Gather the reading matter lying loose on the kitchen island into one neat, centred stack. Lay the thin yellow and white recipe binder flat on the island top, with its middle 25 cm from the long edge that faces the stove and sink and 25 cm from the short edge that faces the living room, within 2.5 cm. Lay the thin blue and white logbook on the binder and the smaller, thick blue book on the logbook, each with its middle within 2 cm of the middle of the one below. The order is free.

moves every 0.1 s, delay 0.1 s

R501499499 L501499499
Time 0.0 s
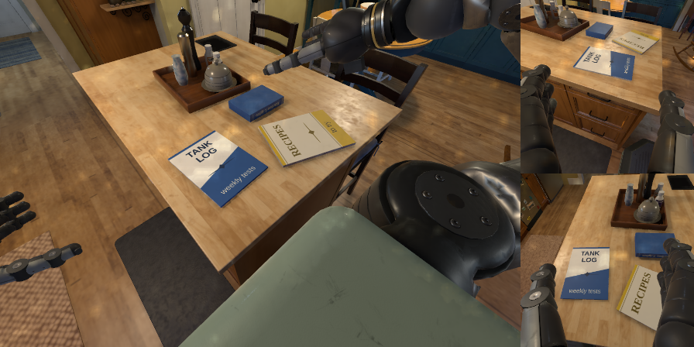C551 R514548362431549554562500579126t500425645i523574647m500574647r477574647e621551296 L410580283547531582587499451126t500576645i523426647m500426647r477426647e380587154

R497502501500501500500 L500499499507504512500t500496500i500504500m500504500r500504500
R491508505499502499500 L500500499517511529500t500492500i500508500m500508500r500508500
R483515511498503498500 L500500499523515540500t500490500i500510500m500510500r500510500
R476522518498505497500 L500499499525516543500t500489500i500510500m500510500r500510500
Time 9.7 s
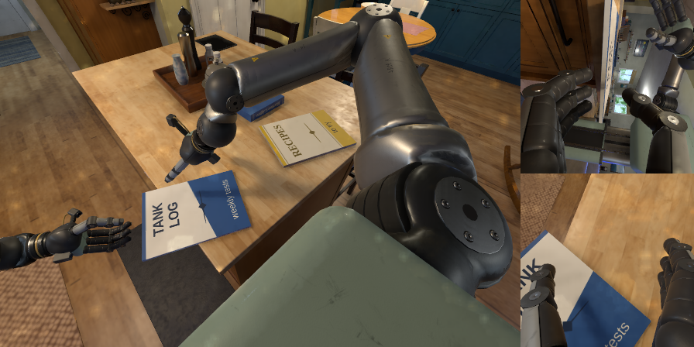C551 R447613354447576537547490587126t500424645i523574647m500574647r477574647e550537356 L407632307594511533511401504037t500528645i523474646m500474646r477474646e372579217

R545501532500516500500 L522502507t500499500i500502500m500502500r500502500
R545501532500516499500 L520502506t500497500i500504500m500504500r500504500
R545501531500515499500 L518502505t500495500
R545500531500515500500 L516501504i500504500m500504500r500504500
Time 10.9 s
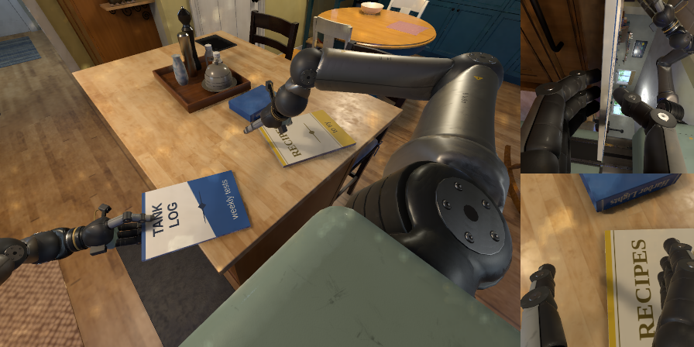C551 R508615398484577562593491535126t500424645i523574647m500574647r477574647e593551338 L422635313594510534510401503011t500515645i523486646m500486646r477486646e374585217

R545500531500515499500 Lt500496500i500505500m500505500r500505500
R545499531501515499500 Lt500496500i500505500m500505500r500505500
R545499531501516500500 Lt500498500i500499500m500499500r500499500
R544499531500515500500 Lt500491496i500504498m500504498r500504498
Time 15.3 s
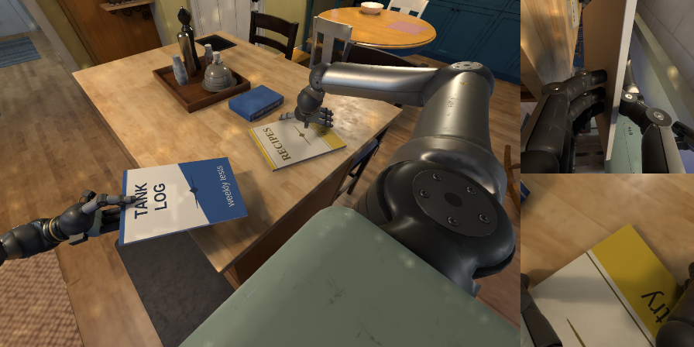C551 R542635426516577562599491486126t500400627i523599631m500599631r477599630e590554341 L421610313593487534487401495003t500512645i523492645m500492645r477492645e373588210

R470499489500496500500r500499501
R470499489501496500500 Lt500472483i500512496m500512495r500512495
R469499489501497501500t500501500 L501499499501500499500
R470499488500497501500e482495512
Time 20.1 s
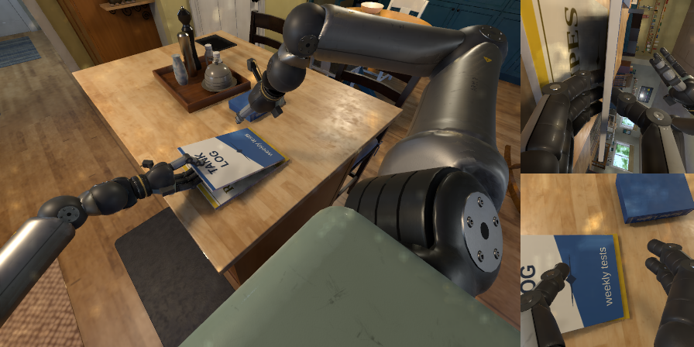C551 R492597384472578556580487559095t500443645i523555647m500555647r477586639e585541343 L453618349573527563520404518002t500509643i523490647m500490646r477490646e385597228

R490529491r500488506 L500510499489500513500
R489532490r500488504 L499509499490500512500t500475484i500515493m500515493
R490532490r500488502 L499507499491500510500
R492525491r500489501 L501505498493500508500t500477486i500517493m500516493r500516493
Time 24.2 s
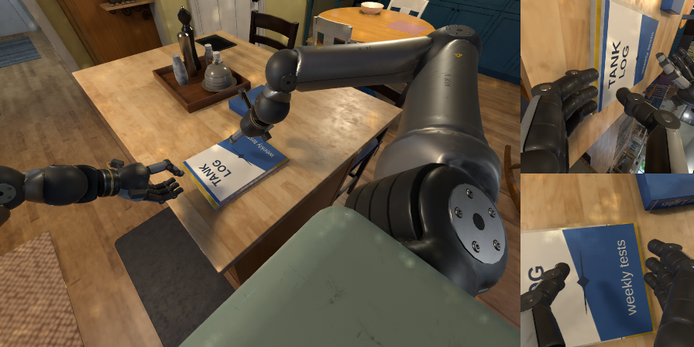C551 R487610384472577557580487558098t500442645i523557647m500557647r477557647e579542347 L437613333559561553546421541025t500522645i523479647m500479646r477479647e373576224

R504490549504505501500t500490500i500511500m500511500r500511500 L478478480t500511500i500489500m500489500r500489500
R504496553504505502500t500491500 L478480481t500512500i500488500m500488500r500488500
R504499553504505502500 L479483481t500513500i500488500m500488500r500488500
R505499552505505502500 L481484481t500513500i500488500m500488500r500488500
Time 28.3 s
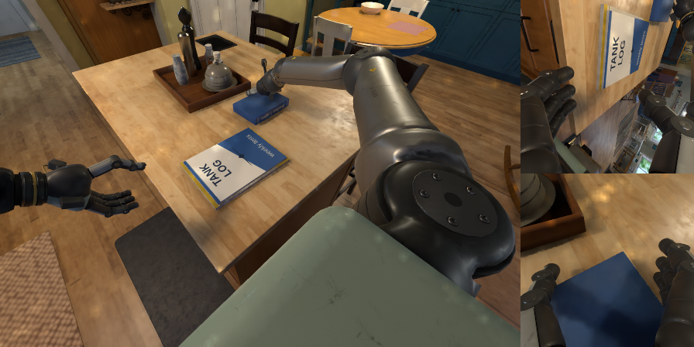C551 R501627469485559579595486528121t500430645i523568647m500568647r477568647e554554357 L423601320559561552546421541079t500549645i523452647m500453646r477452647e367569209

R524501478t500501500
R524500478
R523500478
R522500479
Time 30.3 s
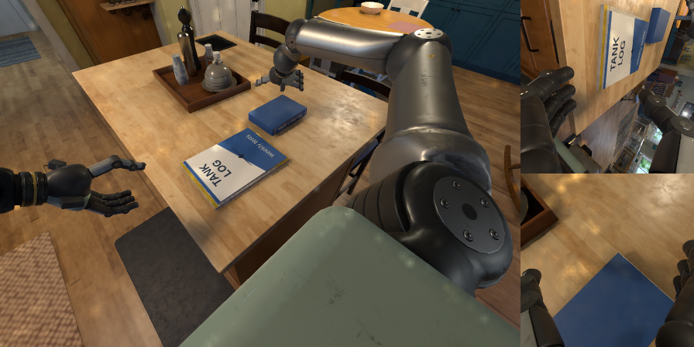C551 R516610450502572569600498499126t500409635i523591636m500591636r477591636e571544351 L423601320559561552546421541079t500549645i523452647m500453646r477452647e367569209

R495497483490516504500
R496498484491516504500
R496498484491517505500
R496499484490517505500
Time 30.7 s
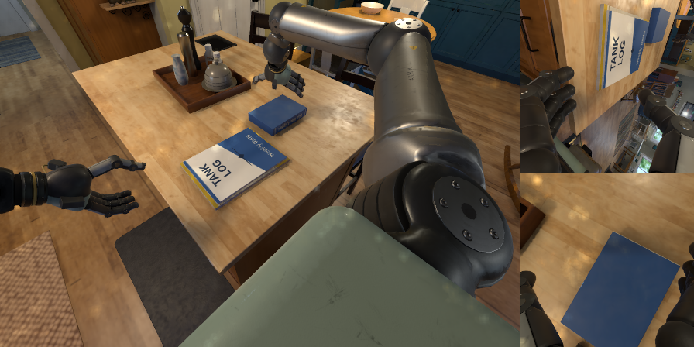C551 R514609443513583555596504471126t500405631i523594634m500594634r477594633e559541355 L423601320559561552546421541079t500549645i523452647m500453646r477452647e367569209

R496499484490516504500e470490505
R496500484490516504500e470487503
R496500484491516504500e471487502
R496501485491516504500e471490501
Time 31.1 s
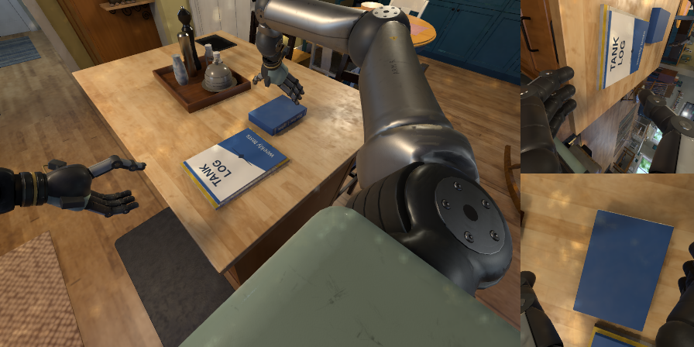C551 R513610437518590541587505450126t500405631i523594634m500594634r477594633e551538356 L423601320559561552546421541079t500549645i523452647m500453646r477452647e367569209

R497501485491516505500e472491501
R498503485491515505500e475495501
R499506487492513504500e476500502
R502513494495508502500e482505502
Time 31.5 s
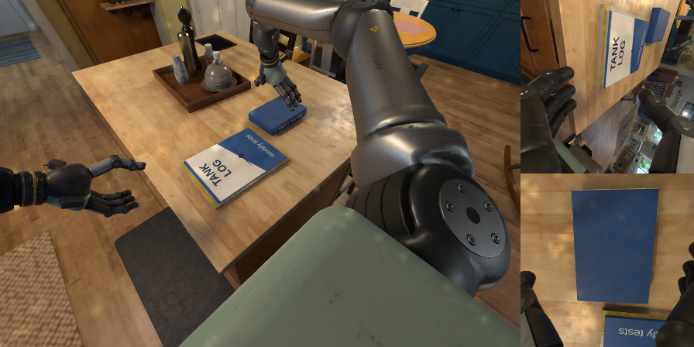C551 R512611431519595524572502431126t500405631i523594634m500594634r477594633e542534356 L423601320559561552546421541079t500549645i523452647m500453646r477452647e367569209

R504517500498503501500
R503511501
hold
R500498498500500500500
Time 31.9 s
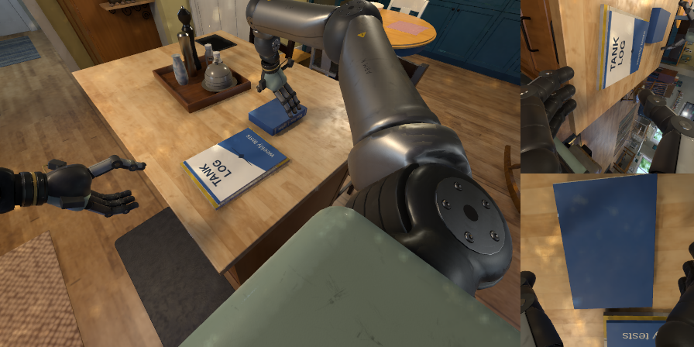C551 R513617431519596520569501427126t500405631i523594634m500594634r477594633e539536356 L423601320559561552546421541079t500549645i523452647m500453646r477452647e367569209

hold
hold
R502505499
R503510500
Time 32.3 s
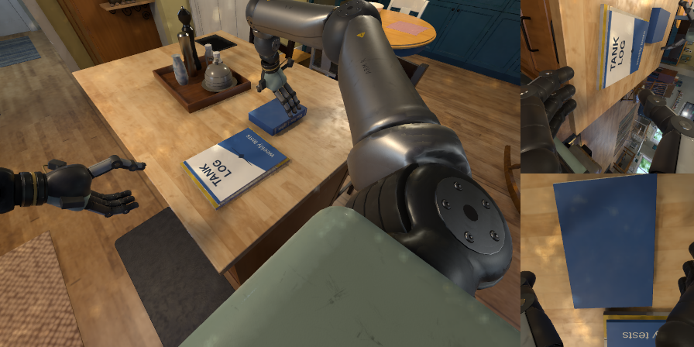C551 R513618431519596519569501427126t500405631i523594634m500594634r477594633e538536357 L423601320559561552546421541079t500549645i523452647m500453646r477452647e367569209

R503513501
R503514501
R503515501
R503514501i500498501m500498501r500498500
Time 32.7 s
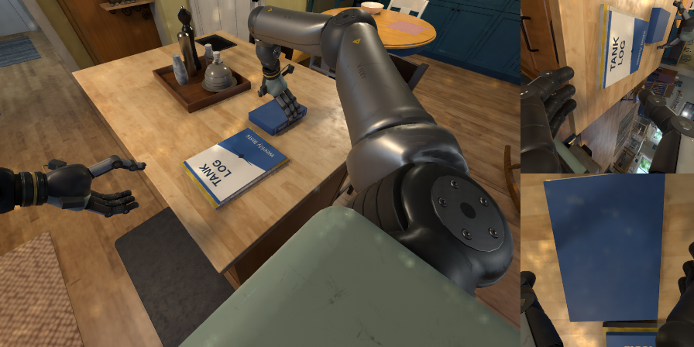C551 R514624432519596519569501427126t500405631i523594634m500594634r477594633e538539357 L423601320559561552546421541079t500549645i523452647m500453646r477452647e367569209

R503513501t500503503i500495503m500495503r500495503
R503511501
R502506499t500504503
Rt500502501
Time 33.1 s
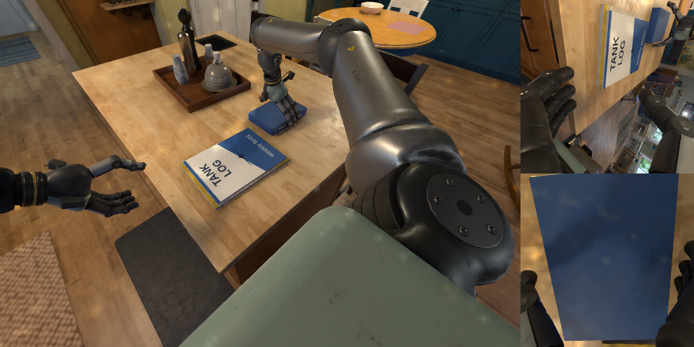C551 R515630433519596519569501427126t500407634i523590636m500590636r477590636e537543357 L423601320559561552546421541079t500549645i523452647m500453646r477452647e367569209

Rt500508505i500495503m500495503r500495503
Rt500502502i500498502m500498502r500498502
Rt500505504i500496504m500496504r500495504
R500499498500501500500t500506505i500494505m500494505r500493505
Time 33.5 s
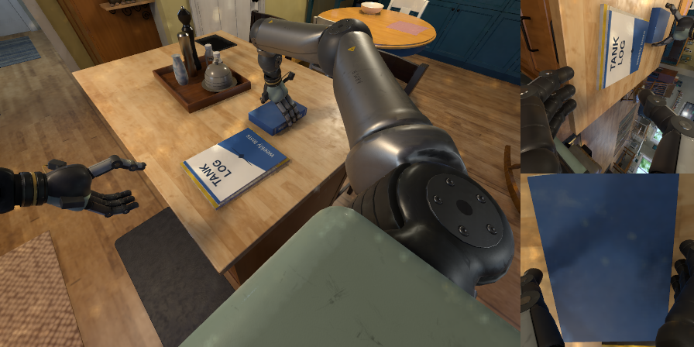C551 R515630433519596519569501427126t500411636i523587638m500587638r477587638e537542358 L423601320559561552546421541079t500549645i523452647m500453646r477452647e367569209

Rt500509506i500490506m500490506r500490506
Rt500511507i500488507m500488507r500489507
Rt500512506i500488505m500488505r500501500
Rt500509503i500497501m500499501r500499501
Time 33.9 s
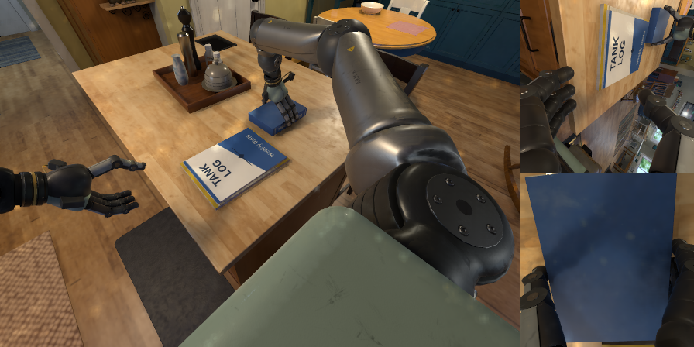C551 R515629433520596519568501427126t500419642i523578645m500579644r477582642e537543358 L423601320559561552546421541079t500549645i523452647m500453646r477452647e367569210

Rt500511504i500496501m500495502r500492503
Rt500522507i500489504m500488504r500483506
R500499499t500530509i500482507m500480507r500478508
Ri500482506
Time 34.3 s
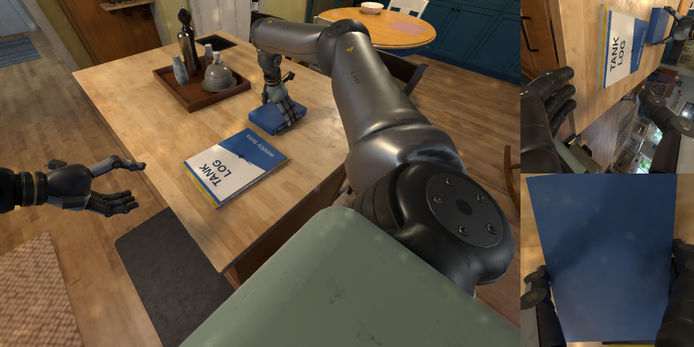C551 R515629433520596519568501427126t500422643i523578644m500579644r477580643e537543358 L423601320559561552546421541079t500549645i523452647m500453646r477452647e367569209

Rr500483506
Rt500530508
Rr500484506
hold
R500499499
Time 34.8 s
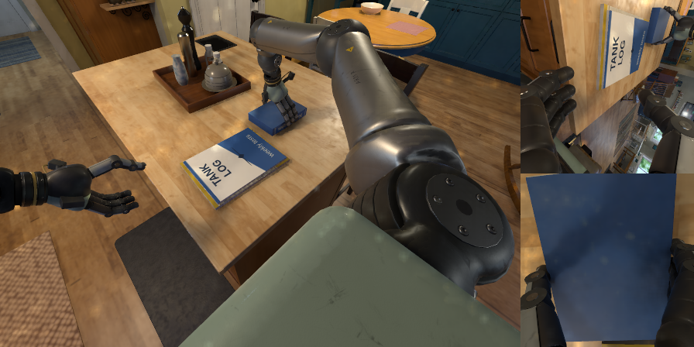C551 R515629433519596519568501427126t500422643i523577644m500578644r477579643e537543358 L423601320559561552546421541079t500549645i523452647m500453646r477452647e367569210

R500494499
R500489499
R500482498
R499476496
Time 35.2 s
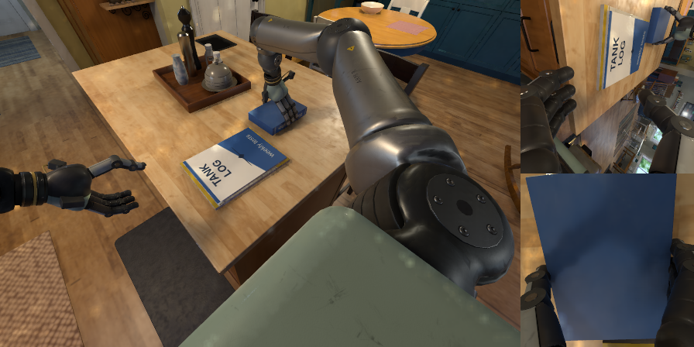C551 R515628433520596519568500427126t500421643i523577645m500578644r477579643e537541357 L423601320559562552546421541079t500549645i523452647m500453646r477452647e367569209

R497472493
R495475488
R488483479
R483492470e508488497
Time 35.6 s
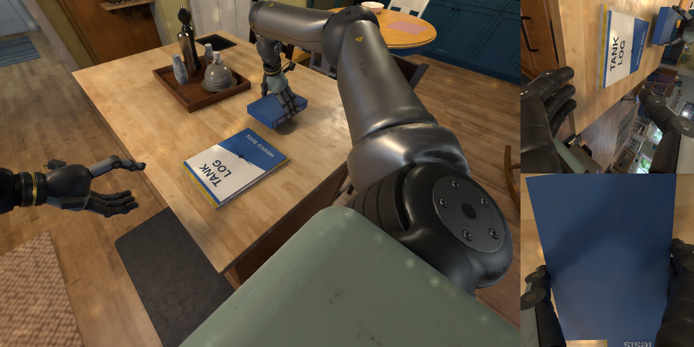C551 R513619430519596519568501427126t500421643i523577645m500578644r477578643e540536356 L423601320559561552546421541079t500549645i523452647m500453646r477452647e367569209

R479496463e507487497
R477497460500501500500e502487497
R477497459e499488497
R477498459e494487497
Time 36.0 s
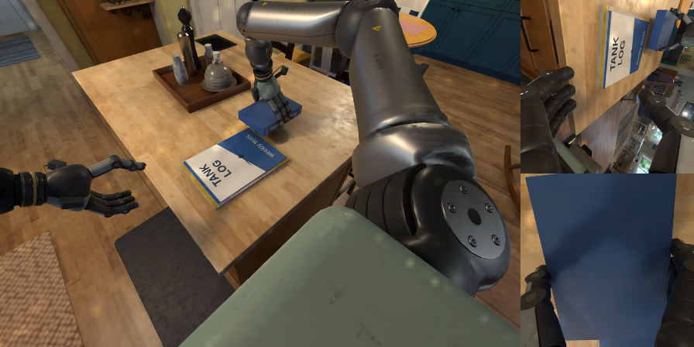C551 R504618415520596520568501426126t500421643i523577645m500578644r477578643e544531355 L423601320559561552546421541079t500549645i523452647m500453646r477452647e367569209

R477498459499501500500e491490498
R477498460e488490498 L500499498
R476498460e486488497
R476498460e484488497
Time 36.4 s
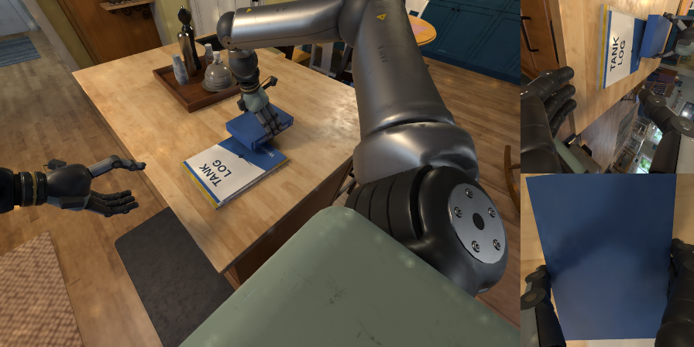C551 R496619401520596519567501426126t500421643i523577645m500578644r477578643e542527354 L423601320559561552546421541079t500549645i523452647m500453646r477452647e367569209

R476498459e480485495
R477498459499501500500e479487495
R479498462e480493497
R480498464e479492496
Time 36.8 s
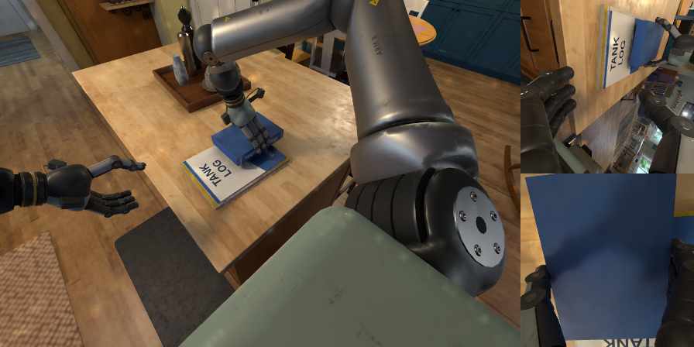C551 R484619382520596519566501425126t500421643i523577645m500578644r477578643e534520352 L423601320559561552546421541079t500549645i523452647m500453646r477452647e367569209

R483498470e479489494
R486497475500501500500e481492495
R489497480e486497497
R493497486e490499498
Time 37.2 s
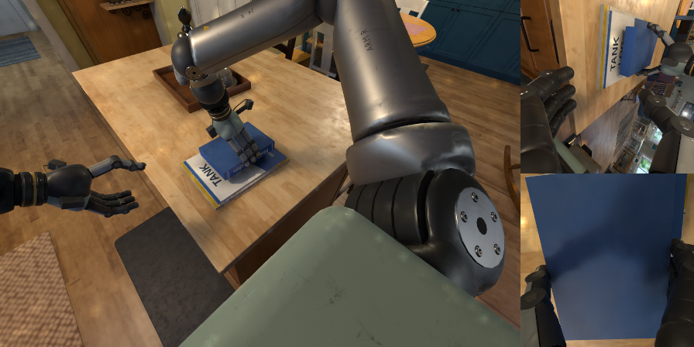C551 R477620370520596519565501424126t500421643i523577645m500578644r477578643e528517350 L423601320559561552546421541079t500549645i523452647m500453646r477452647e368569209

R497498492e494500499
Re497500500
hold
hold
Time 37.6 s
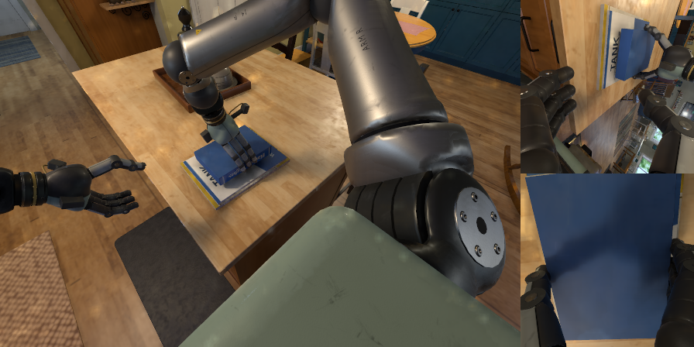C551 R476620368520596519565501424126t500421643i523577645m500578644r477578643e527517350 L423601320559561552546421541079t500549645i523452647m500453646r477452647e368569209

hold
R500496498
R500499498
R499504498
R500508498
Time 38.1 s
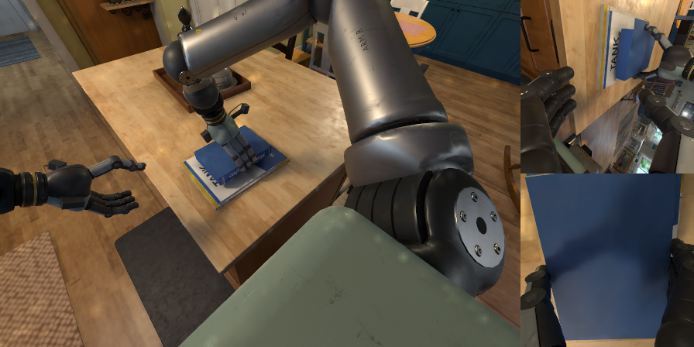C551 R476620368520596519565501424126t500421643i523577645m500578644r477578643e527517350 L423601320559561552546421541079t500549645i523452647m500453646r477452647e368569209

R500508498
R500505498
R500501498
R500500498
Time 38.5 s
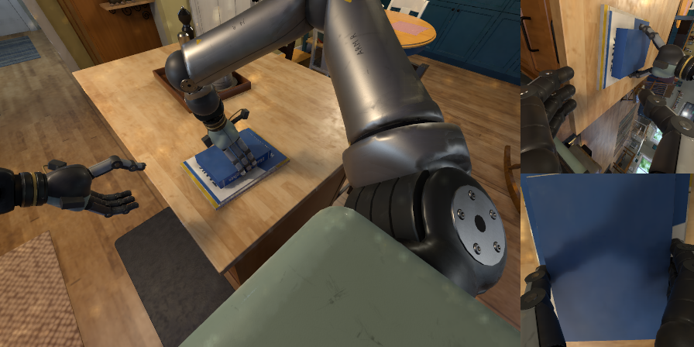C551 R476624368520596519565501424126t500421643i523577645m500578644r477578643e525520351 L423601320559561552546421541079t500549645i523452647m500453646r477452647e368569209

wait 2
R500502498t500514505i500492503m500491503r500493503
Rt500501500i500500501m500500501r500500501
Rt500499500i500501500m500501500r500501500
R500501499m500501500
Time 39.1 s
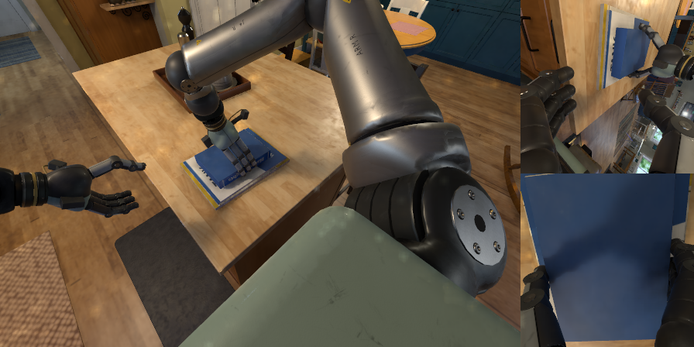C551 R475625368520596518565501424126t500419641i523579644m500580644r477581642e525520351 L423601320559561552546421541079t500549645i523452647m500453646r477452647e367569209

Rt500501500i500500499m500500499r500499500
Rt500501500i500501499m500500499r500500499
Rt500497497i500505496m500504496r500504496
Rt500490493i500510492m500509493r500510492
Rt500489492i500510493m500510493r500512491
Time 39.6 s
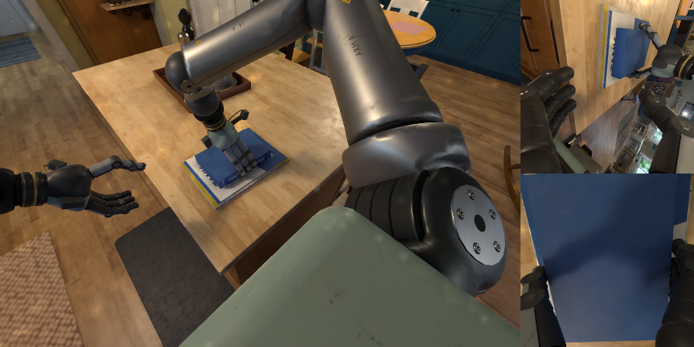C551 R475625368520596518565501424126t500417640i523581642m500582641r477583640e525520351 L423601320559561552546421541079t500549645i523452647m500453646r477452647e367569209

Rt500493495i500506496m500506496r500507495
R502495500t500496497i500504498m500503498r500504498
R504489502t500498499r500503499
R506480504500499500500r500501500
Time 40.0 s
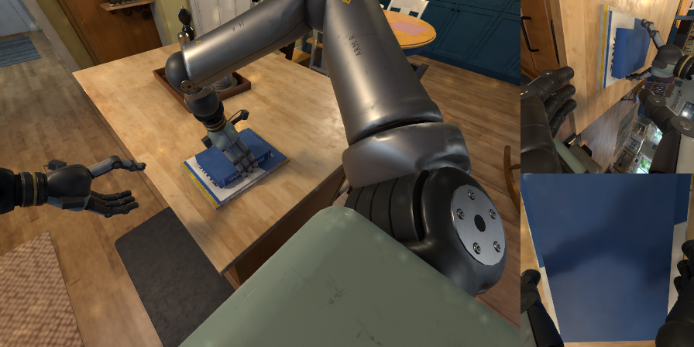C551 R476624368520596519565501424126t500409634i523589636m500589636r477591635e526519351 L423601320559561552546421541079t500549645i523452647m500453646r477452647e368569209

R509472505501498499500m500501500r500499501
R508464505503496497500r500498502e503474487
R507458504505493495500e496465480
R505454503506490494500e493463477
